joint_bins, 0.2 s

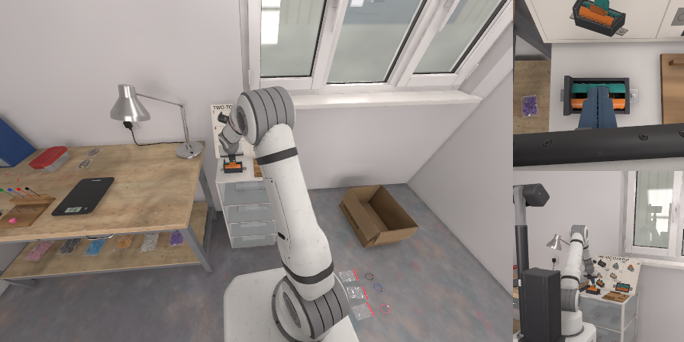R joints -16 35 98 -24 20 36, 705 152 971, 49 0 -87, 0 -100 0, 0. Torso joints 516. Camera 4 137 1551, 70 -11 -70, -16 -99 0

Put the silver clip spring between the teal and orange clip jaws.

124 129 130 89 126 180 4 128
